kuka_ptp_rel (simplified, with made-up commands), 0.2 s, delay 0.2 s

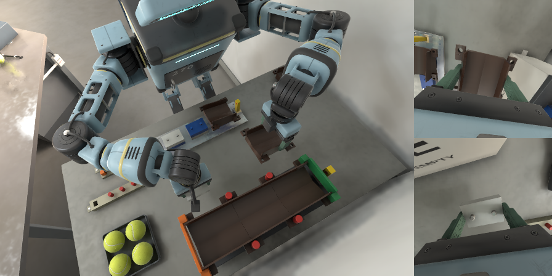R joints 123 40 -90 94 -88 91 -126, 554 -212 100, 0 1 -100, -1 -100 -1, 79. L joints 133 21 -88 85 -79 98 154, 542 82 191, -1 1 -100, 100 -1 -1, 88. Torso joints 357. Base. Camera 748 -211 794, -44 15 -89, 45 89 -7

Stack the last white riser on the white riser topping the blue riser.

R: PTP_REL {A1 0.16, A2 0.32, A3 0.07, A4 0.80, A5 0.00, A6 0.05, A7 0.48}
R: GRIP(69.6)
L: PTP_REL {A1 0.18, A2 0.30, A3 0.11, A4 0.82, A5 0.09, A6 0.01, A7 0.54}
L: GRIP(77.7)
SET_base({forward -19.8, left 0.0, turn_left 0.00})
